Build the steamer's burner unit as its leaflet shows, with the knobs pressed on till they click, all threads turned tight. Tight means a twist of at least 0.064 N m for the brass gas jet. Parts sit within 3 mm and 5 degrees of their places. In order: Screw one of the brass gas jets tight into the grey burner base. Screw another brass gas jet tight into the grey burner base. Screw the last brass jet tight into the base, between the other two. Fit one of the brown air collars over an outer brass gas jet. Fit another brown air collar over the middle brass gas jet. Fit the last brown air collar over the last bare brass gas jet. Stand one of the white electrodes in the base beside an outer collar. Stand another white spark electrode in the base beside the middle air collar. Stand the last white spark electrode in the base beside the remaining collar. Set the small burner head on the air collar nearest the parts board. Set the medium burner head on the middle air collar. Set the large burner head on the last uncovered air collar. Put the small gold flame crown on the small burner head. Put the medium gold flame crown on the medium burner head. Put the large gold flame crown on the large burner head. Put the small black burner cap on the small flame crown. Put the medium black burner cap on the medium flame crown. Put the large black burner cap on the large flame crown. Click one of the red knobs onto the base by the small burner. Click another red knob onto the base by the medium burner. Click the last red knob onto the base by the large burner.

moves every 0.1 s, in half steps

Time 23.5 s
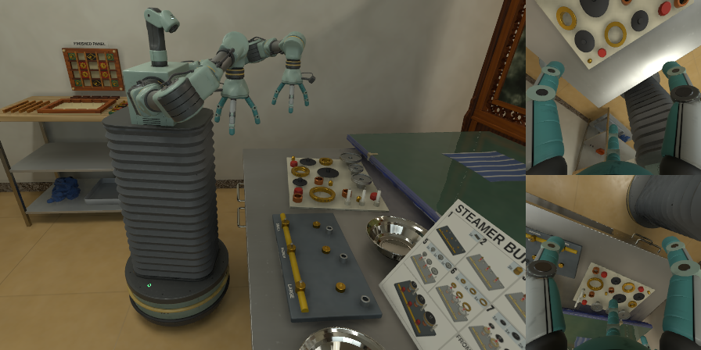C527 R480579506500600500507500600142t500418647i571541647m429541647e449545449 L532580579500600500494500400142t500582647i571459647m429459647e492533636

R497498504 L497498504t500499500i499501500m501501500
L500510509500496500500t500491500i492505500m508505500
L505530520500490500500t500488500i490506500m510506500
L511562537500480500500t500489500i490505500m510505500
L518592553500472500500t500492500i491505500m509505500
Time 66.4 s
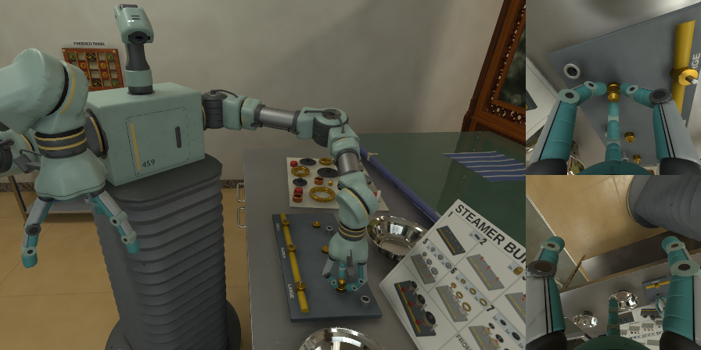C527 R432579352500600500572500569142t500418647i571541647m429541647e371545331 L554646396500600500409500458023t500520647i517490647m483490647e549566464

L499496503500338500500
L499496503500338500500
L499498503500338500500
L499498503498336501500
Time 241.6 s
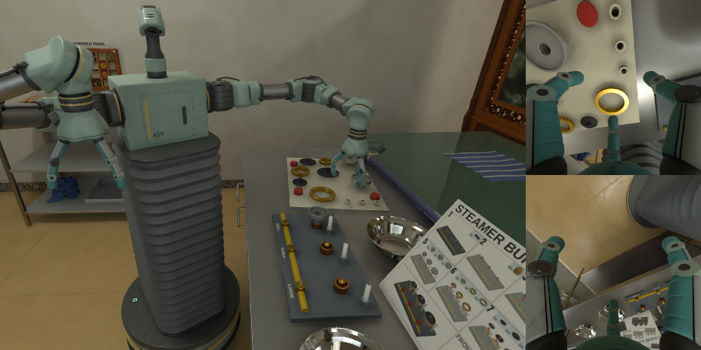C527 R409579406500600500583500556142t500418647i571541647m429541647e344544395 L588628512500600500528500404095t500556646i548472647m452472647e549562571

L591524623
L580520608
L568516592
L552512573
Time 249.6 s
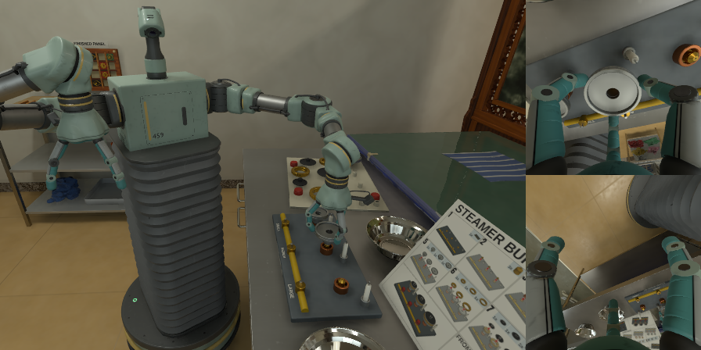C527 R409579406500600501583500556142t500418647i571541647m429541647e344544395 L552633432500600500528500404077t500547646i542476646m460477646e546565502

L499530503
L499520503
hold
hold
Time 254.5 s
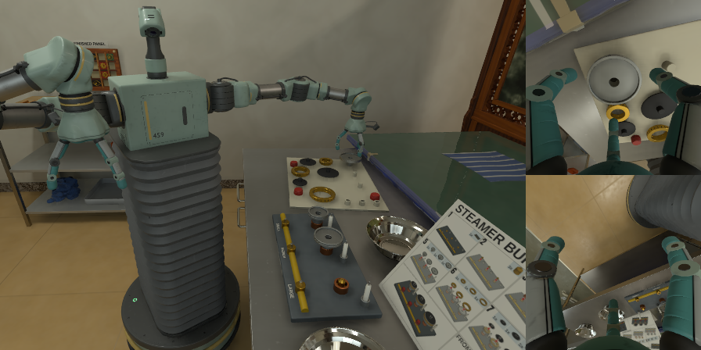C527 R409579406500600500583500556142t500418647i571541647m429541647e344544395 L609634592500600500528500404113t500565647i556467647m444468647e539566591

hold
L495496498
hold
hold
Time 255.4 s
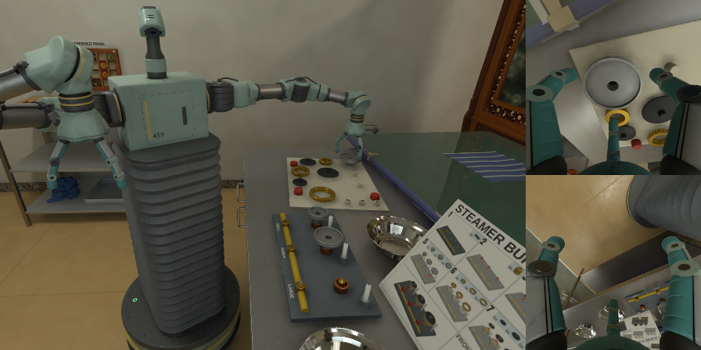C527 R409579406500600500583500556142t500418647i571541647m429541647e344544395 L609637591500600500528500404113t500565647i556467647m444468647e540566590

L496534502
hold
hold
hold
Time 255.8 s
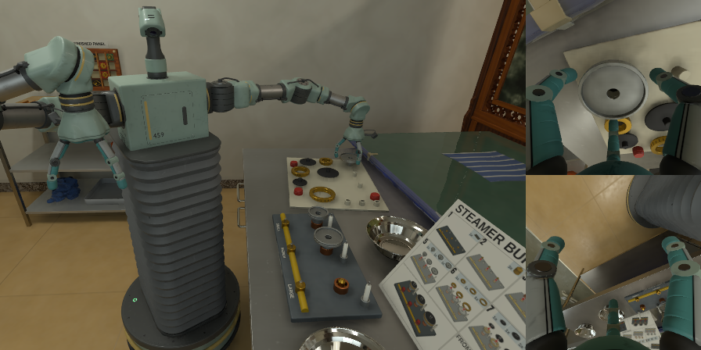C527 R409579406500600500583500556142t500418647i571541647m429541647e344544395 L609643591500600500528500404113t500565647i556467647m444468647e540567589

hold
hold
Lt500493500i493504500m507504500
Li491505500m509505500
Li496503500m504502500
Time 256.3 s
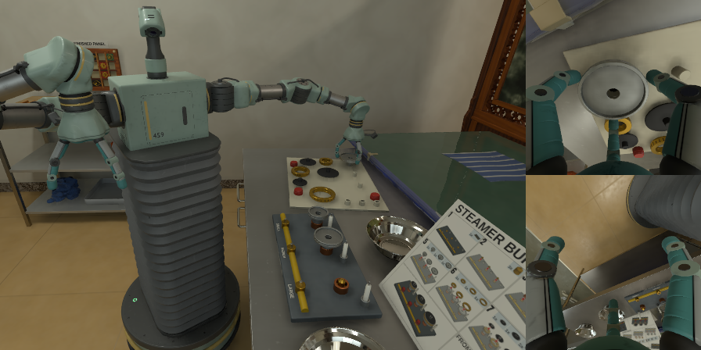C527 R409579406500600500583500556142t500418647i571541647m429541647e344544395 L609644591500600500528500404100t500559647i550471647m450472647e540567589

L497496499i496503500m504502500
Li501500500
Lt500499500
Lt500496500m500499500
Lt500498500i495503500m504502500
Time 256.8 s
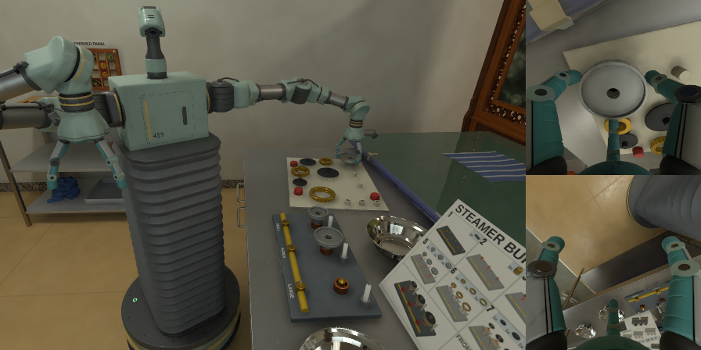C527 R409579406500600500583500556142t500418647i571541647m429541647e344544395 L609644591500600500528500404099t500558646i551471647m451472647e540567589

Lt500494500i489506500m510506500
Lt500490500i483510499m516510499
L497484499t500489500
L497462499
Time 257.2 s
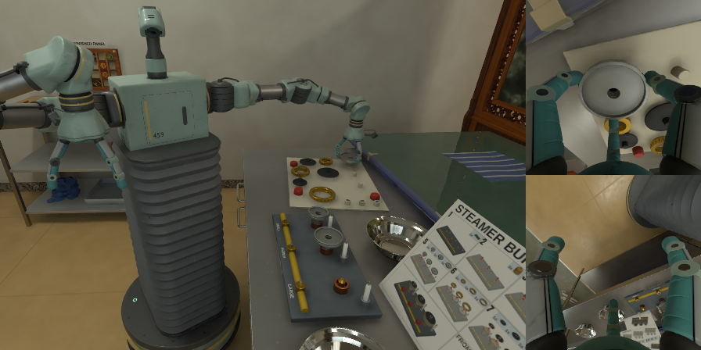C527 R409579406500600500583500556142t500418647i571541647m429541647e344544395 L609643591500600500528500404095t500557647i549472647m452473647e540567589

L496434497i485508499
L494406492
L481398465
L465406421
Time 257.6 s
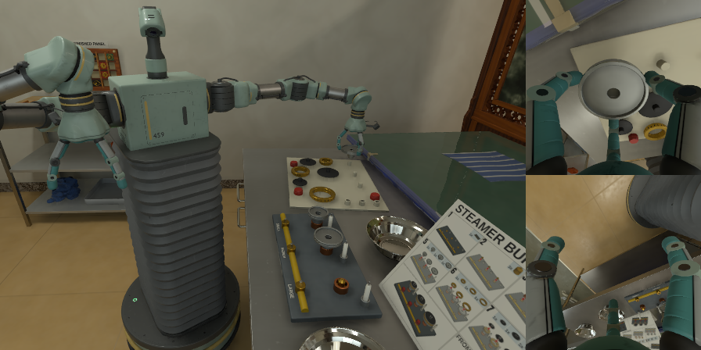C527 R409579406500600500583500556142t500418647i571541647m429541647e344544395 L608632590500600499528500404095t500557647i549472647m452473647e538566593

Re504500498 L450426380e480502527
L440448349
L436466336
L431478329
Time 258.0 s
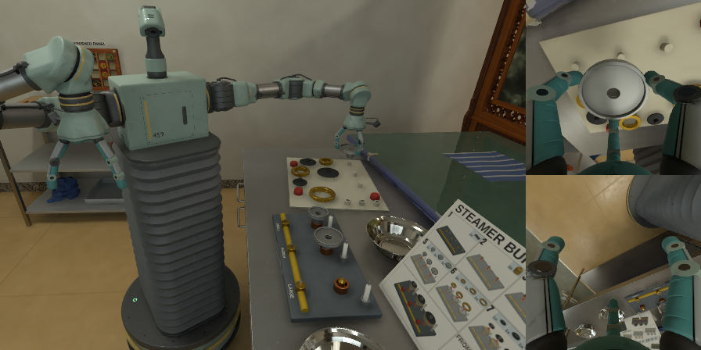C527 R409579406500600500583500556142t500418647i571541647m429541647e344544395 L601623569500600500528500404095t500557647i549472647m452473647e535566596

L430484327
L429484326
L430484327
L430484327
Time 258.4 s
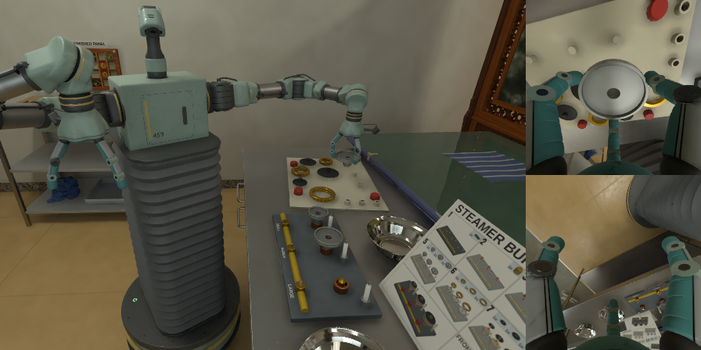C527 R409579406500600500583500556142t500418647i571541647m429541647e344544395 L590621542500600500528500404095t500557647i549472647m452473647e539564591

L430484327
L430484327
L430484327e547480389
L430484327e548480380
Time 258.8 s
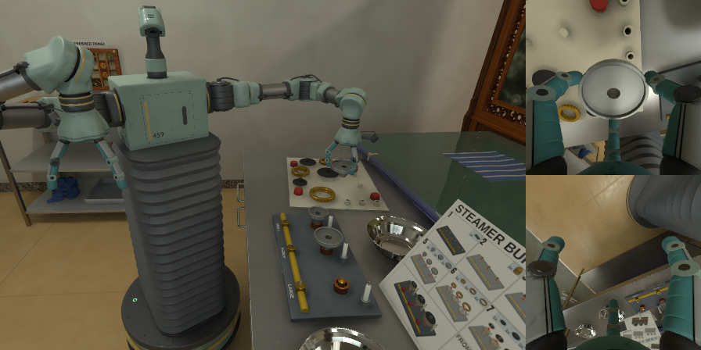C527 R409579406500600500583500556142t500418647i571541647m429541647e344544395 L579619512500600500528500404095t500557647i549472647m452473647e547562578

L430484327i486509499e543476367
L430484327
L430484327
L430482327
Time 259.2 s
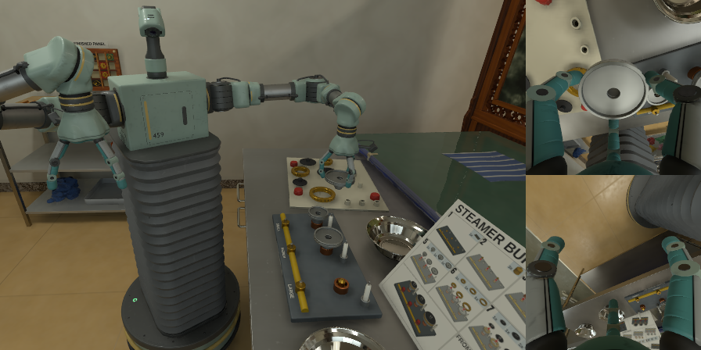C527 R409579406500600500583500556142t500418647i571541647m429541647e344544395 L570618488500600500528500404095t500557647i549472647m453473647e553559557

L430484327
L428484328
L428484328
L430484327
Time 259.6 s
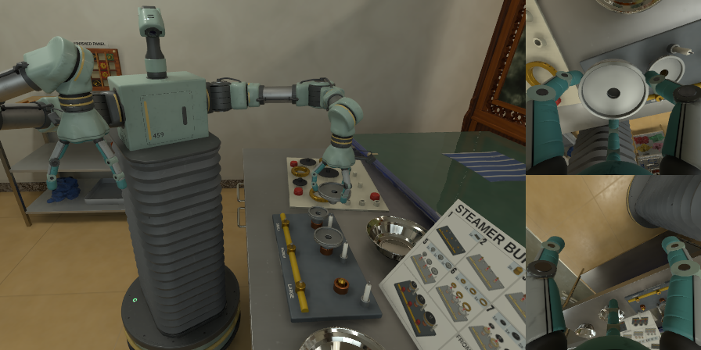C527 R409579406500600500583500556142t500418647i571541647m429541647e344544395 L558616458500600500528500404095t500557647i549472647m453473647e554557532

L431484329
L431484329
L432484331
L432486333
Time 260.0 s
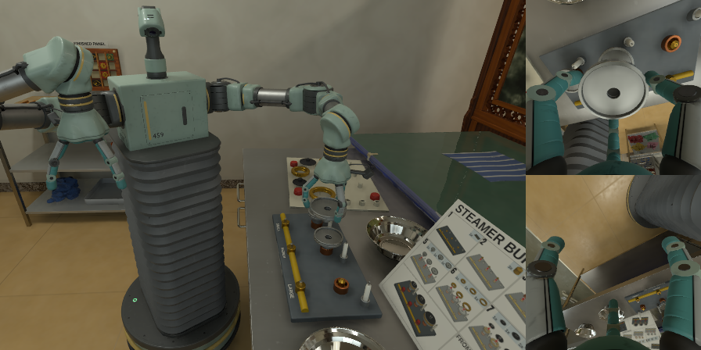C527 R409579406500600500583500556142t500418647i571541647m429541647e344544395 L547614431500600501528501404095t500557647i549472647m453473647e547556505

L437492346
L443502365
L456514397
L472528431
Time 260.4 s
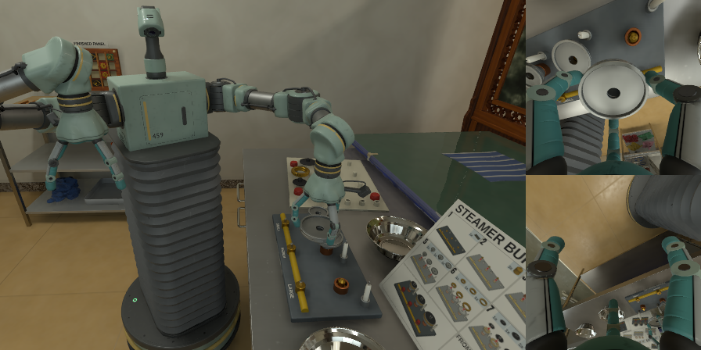C527 R409579405500600501583500556142t500418647i571541647m429541647e344544395 L539615410500600501528501404095t500557647i549472647m453473647e532556482

L485528463
L493520486
hold
hold
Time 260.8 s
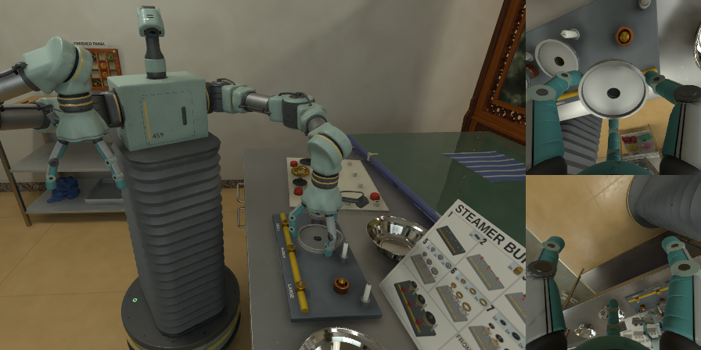C527 R409579406500600501583500556142t500418647i571541647m429541647e344544395 L538618406500600500528500404095t500557647i549472647m453473647e528558477

hold
hold
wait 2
L502496508
L502496510
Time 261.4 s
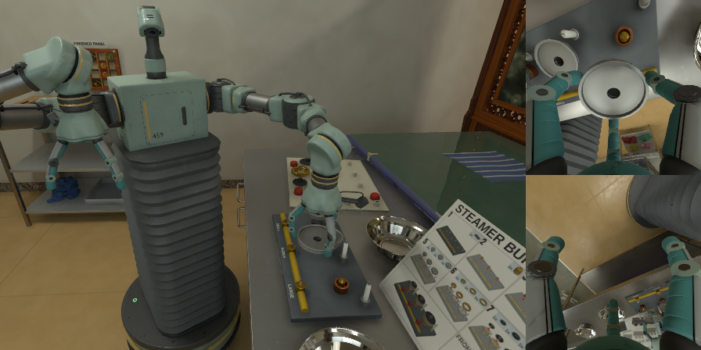C527 R409579405500600501583500556142t500418647i571541647m429541647e344544395 L538619406500600500528500404095t500557647i549472647m453473647e528558477

hold
hold
hold
hold
B504496504
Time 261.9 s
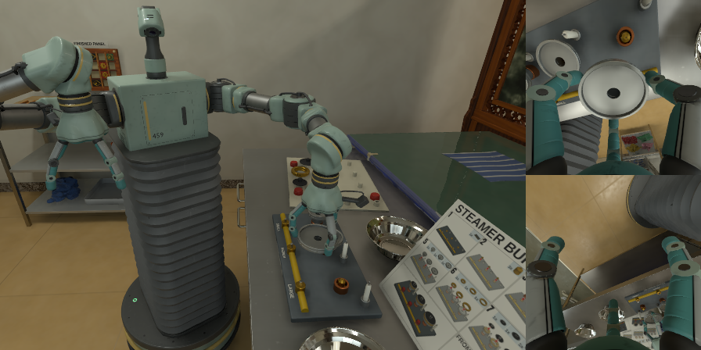C527 R409579406500600501583500556142t500418647i571541647m429541647e344544395 L538619407500600500528500404095t500557647i549472647m453473647e529558477

B514488513
B526479525
B537471534
B543466539
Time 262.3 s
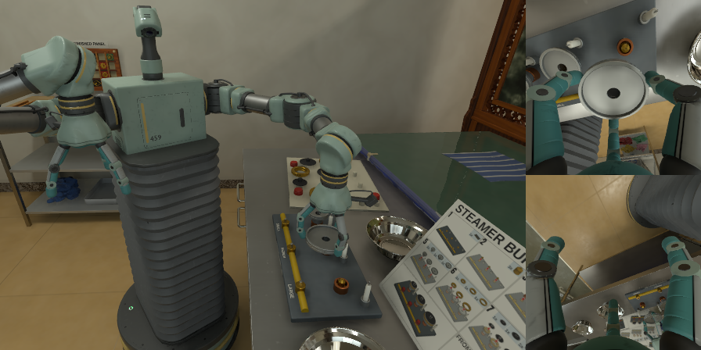C527 R415578395500600500579500561142t500418647i571541647m429541647e351544379 L544618404500600499534499406095t500557647i549472647m453473647e529559472

B544464539
B539468536
B531475529
B519485518
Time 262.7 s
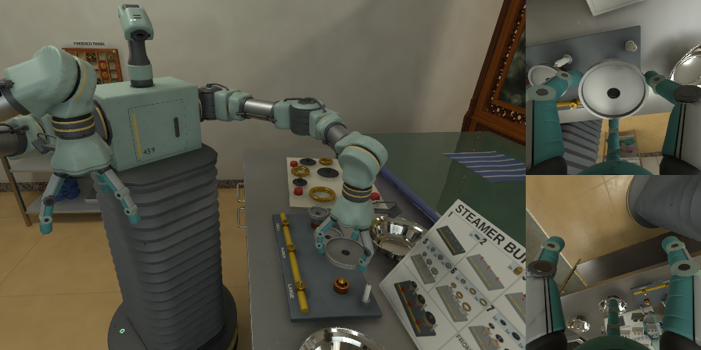C527 R426580371500600501572499569142t500418647i571541647m429541647e364544353 L554619394500600501543501410095t500557647i549472647m453473647e533558464

hold
hold
hold
hold
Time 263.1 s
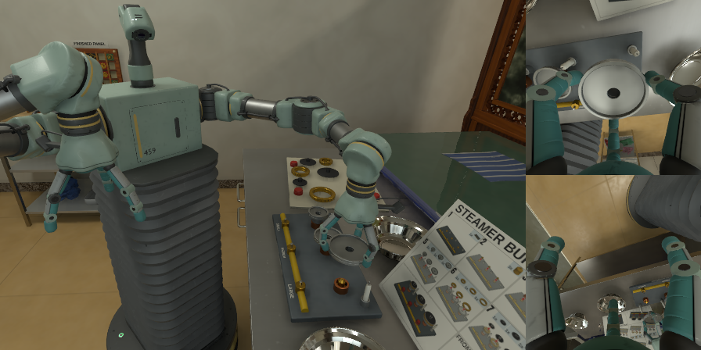C527 R428578372500600500571500570142t500418647i571541647m429541647e366544350 L555618396500600500545500410095t500557647i549472647m453473647e534558464

hold
hold
hold
hold
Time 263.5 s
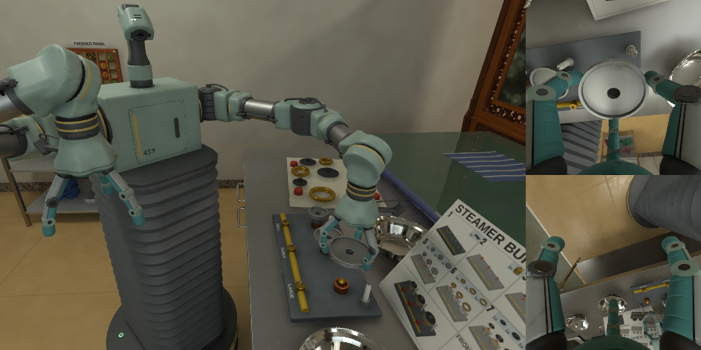C527 R428579371500600501572500570142t500418647i571541647m429541647e366544350 L555619395500600500544500410095t500557647i549472647m453473647e533559463

hold
L495518509
L494542507m514509498
L495556509
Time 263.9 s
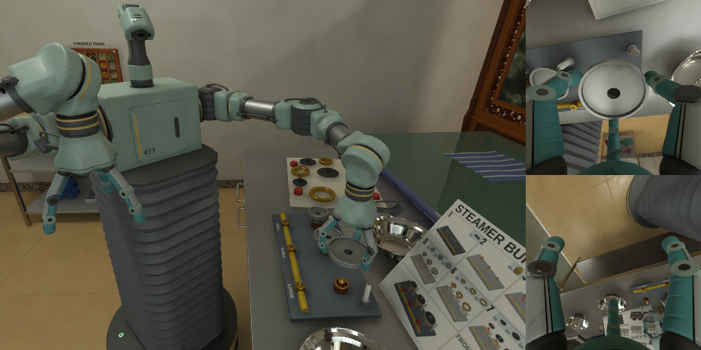C527 R428579372500600500572500570142t500418647i571541647m429541647e366544350 L555620395500600500544500410095t500557647i549472647m453473647e534560464

L497552508
L497534508
R500498504
hold
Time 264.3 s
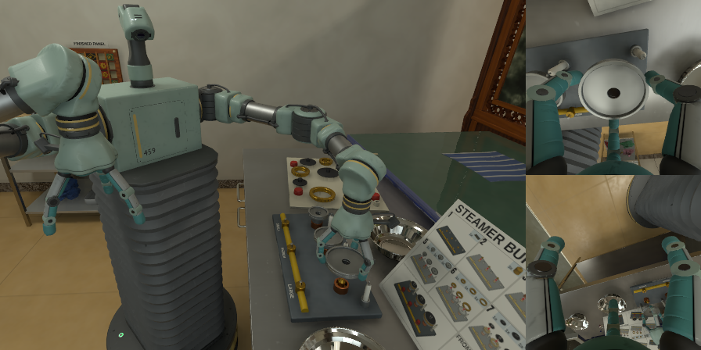C527 R428579371500600501572500570142t500418647i571541647m429541647e366544350 L554628396500600500544500410095t500557647i549473647m453474647e534564464

hold
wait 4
L497496504
hold
hold
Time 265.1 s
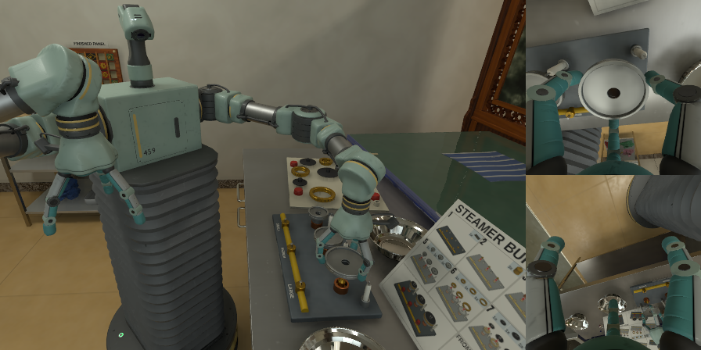C527 R428579371500600501572500570142t500418647i571541647m429541647e366544350 L554628396500600500545500410095t500557647i549473647m453474647e534564465

L498512501
L497526499
L497536499
L498534501
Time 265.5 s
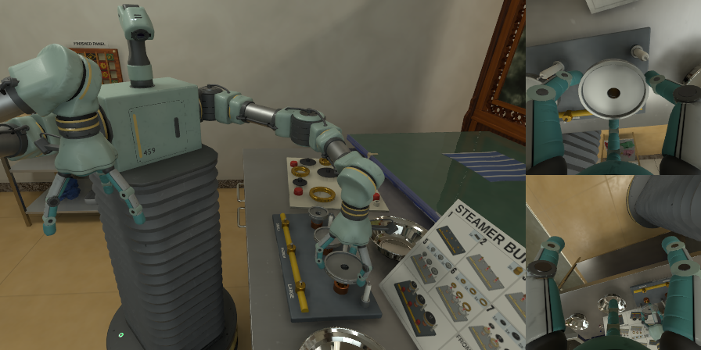C527 R428579371500600501572500570142t500418647i571541647m429541647e366544350 L554632395500600500544500410095t500557647i549473647m453474647e534566464

L499532503
L498528505
L498520505
hold
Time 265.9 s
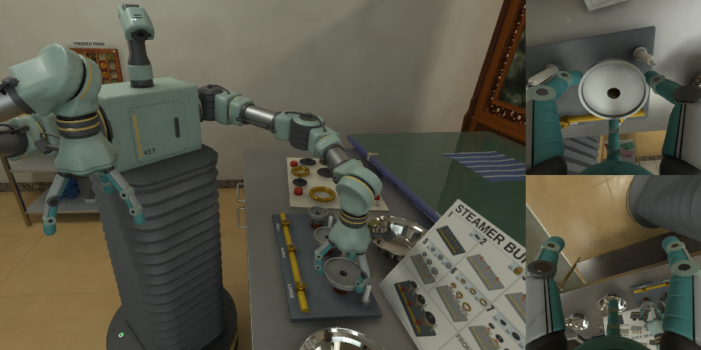C527 R428579371500600501572500570142t500418647i571541647m429541647e366544350 L554637396500600500544500410095t500557647i549473647m453474647e533570463

hold
L499498503
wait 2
Lt500492500i489507500m510507500
Lt500497500i496502500m503502500
Lt500501500i501500500m499500500
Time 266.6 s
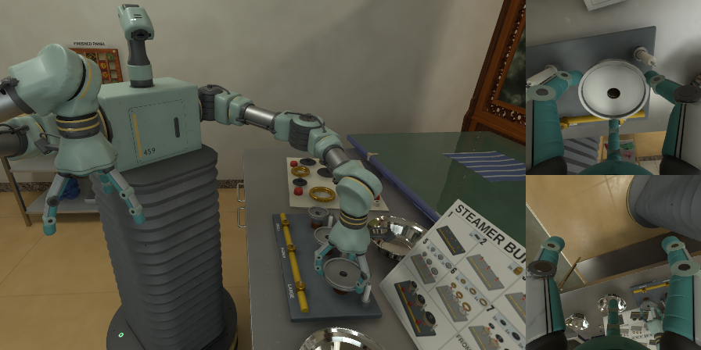C527 R428579371500600500572500570142t500418647i571541647m429541647e366544350 L554638396500600500545500410096t500557647i549472647m452474647e533570463

Lt500502500i502499500m498499500
Lt500503500i503499500m498499500
Lt500504500i503498500m497498500
Lt500506500i506496500m493495500
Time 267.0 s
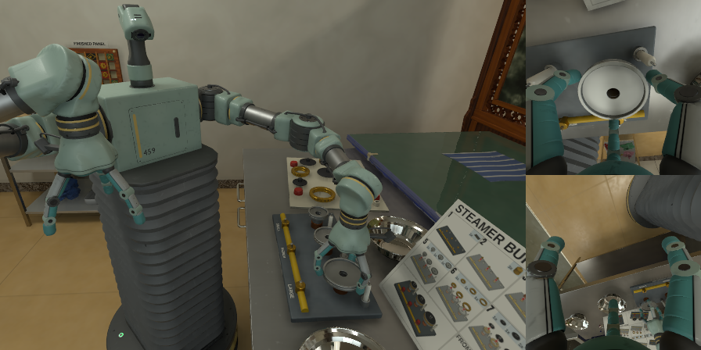C527 R428579371500600501572500570142t500418647i571541647m429541647e366544350 L554638395500600500544500410102t500560647i552471647m450472647e533570463

Li504497500
hold
hold
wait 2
L498494505
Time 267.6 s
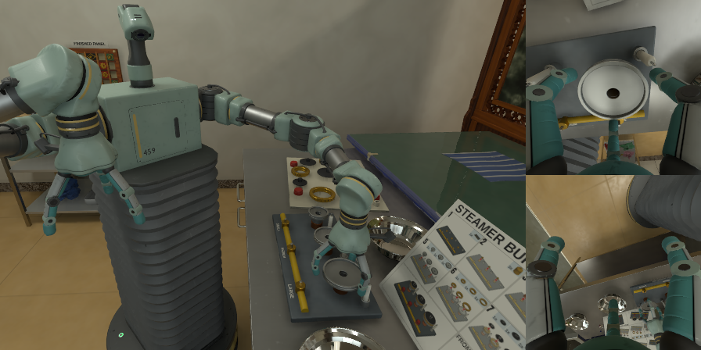C527 R428579371500600501572500570142t500418647i571541647m429541647e366544350 L554638395500600500544500410113t500565647i556468647m444468647e533570463

L498480505
L499462503
L499454503
L497456504
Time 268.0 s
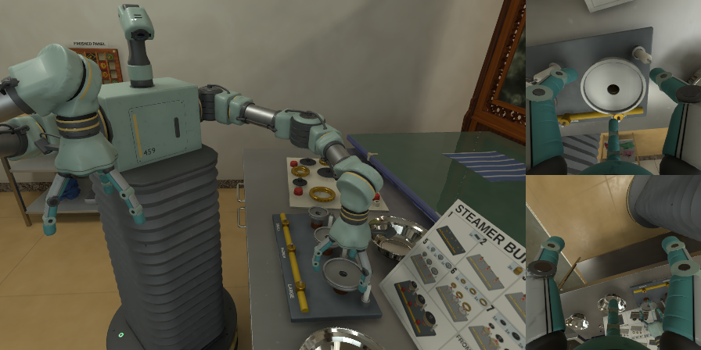C527 R428579371500600501572500570142t500418647i571541647m429541647e366544350 L554634396500600500545500410113t500565647i556468647m444468647e534568464

L498468505
hold
L500490504
hold
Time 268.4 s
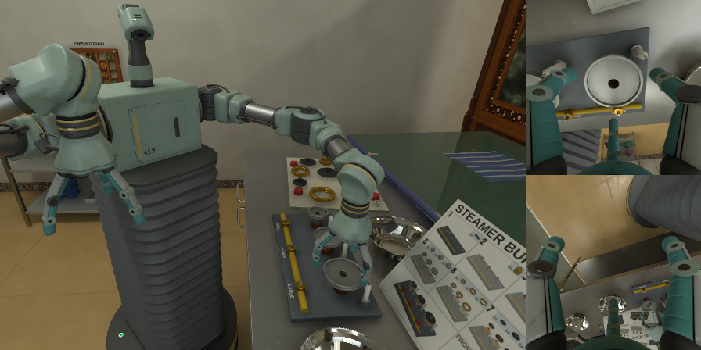C527 R428579371500600501572500570142t500418647i571541647m429541647e366544350 L554630396500600500544500410113t500565647i556468647m444468647e534565464

hold
hold
L500474513t500495500i496502500m504502500
L503456530498498501500t500487500i490506500m510506500
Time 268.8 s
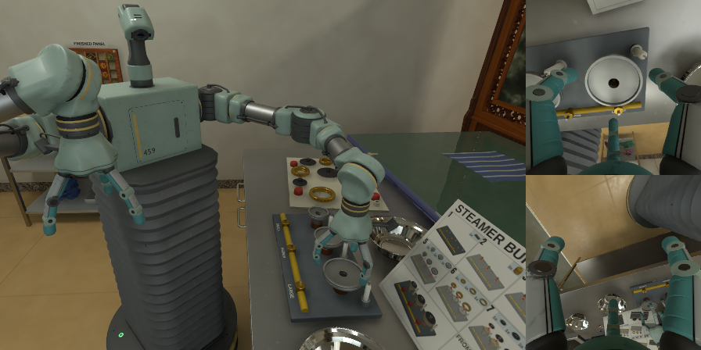C527 R428579371500600501572500570142t500418647i571541647m429541647e366544350 L554629396500600500545500410109t500562647i554469647m445469647e534565464

L509454575498492501500i490506500m510506500
L514470619500486500500i490506500m510506500
R500496504 L519490659500482500500t500497500i496502500m504502500
L522502678501480502500t500497500i495502500m504502500
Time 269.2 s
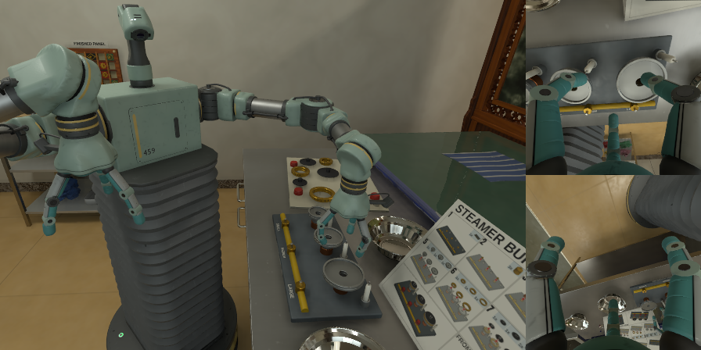C527 R428579371500600501572500570142t500418647i571541647m429541647e366544350 L557624413501600499551499414087t500552647i544475647m455474647e542561480

L521510685501480502500t500495500i496502500m504502500
L521514687501480502500t500503500i495502500m505503500
L521516687501480502500t500497500i490506499m511506499
L521514687501480502500i498501500m502501500
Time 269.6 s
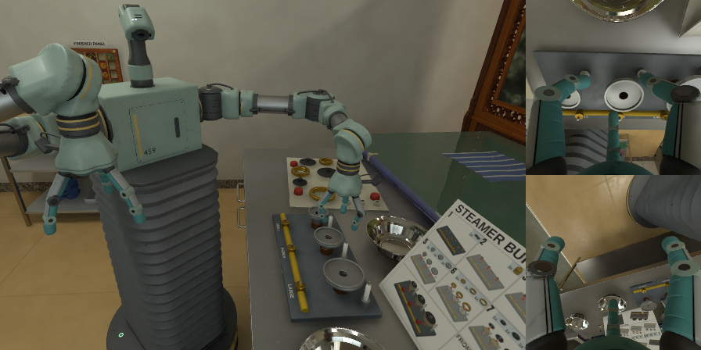C527 R428579371500600501572500570142t500418647i571541647m429541647e366544350 L561627442500600499560499420074t500550647i537479646m463479646e549563509

L521514685501480502500t500491499i494503499m505503499
L521514685501480502500t500498499i505497500m496498500
L521514685501480502500i504498500m496498500
L521514685501480502500
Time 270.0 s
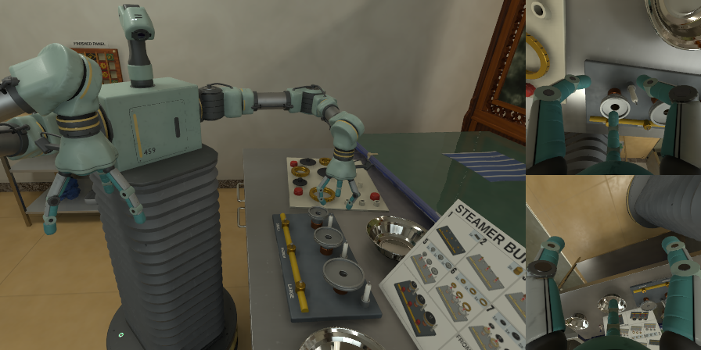C527 R428579372500600500572500570142t500418647i571541647m429541647e366544350 L564629471500600499568499427075t500546646i539477646m461477646e546564536

L521514685502480499500
L521514685502480499500
L521514685502480499500
L521512685500480500500
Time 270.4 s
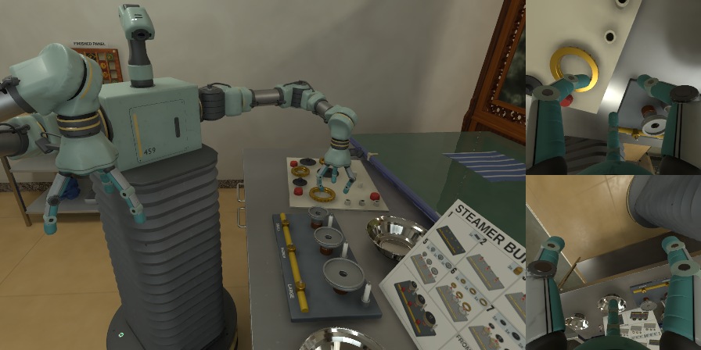C527 R428579372500600500572500570142t500418647i571541647m429541647e366544350 L568631496500600499575500433077t500547646i540477646m459477646e537565559

L521512685500480500500
L521512685500480500500
L522514684500480500500
L521514685502480499500
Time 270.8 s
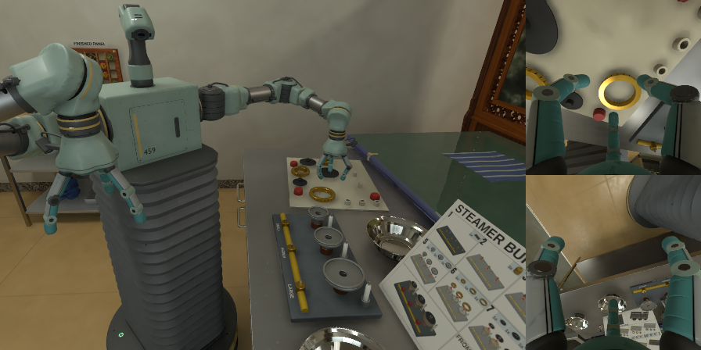C527 R428579372500600500572500570142t500418647i571541647m429541647e366544350 L572634528500600499582500443077t500547646i540477646m459477646e524564576

L521514685502478499500
L520512683502478499500
L520512683502478499500e453498540
L520512683502480499500e463502530
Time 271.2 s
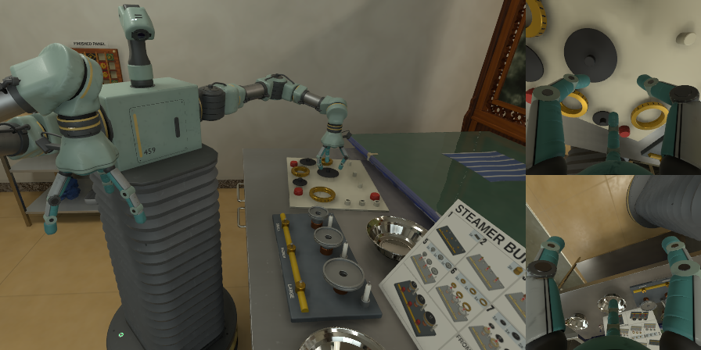C527 R428579372500600500572500570142t500418647i571541647m429541647e366544350 L576637556500600499588500453077t500547646i540477646m459477646e514563585

L519512681502480499500e474504521
L520512674500482500500e489504510
L517510658500484500500e501504502
L514510637502486499500e514506491
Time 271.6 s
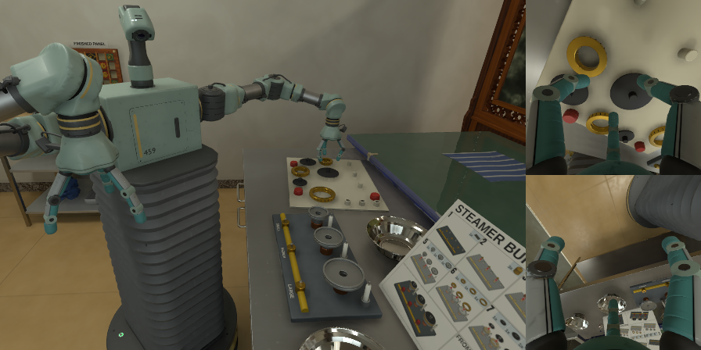C527 R428579372500600500572500570142t500418647i571541647m429541647e366545350 L580639583499600499592500462077t500547646i540477646m459477646e511564588

L510510606502488499500e516506486
L508510578e517506485
L502506547502494499500e514506487
hold
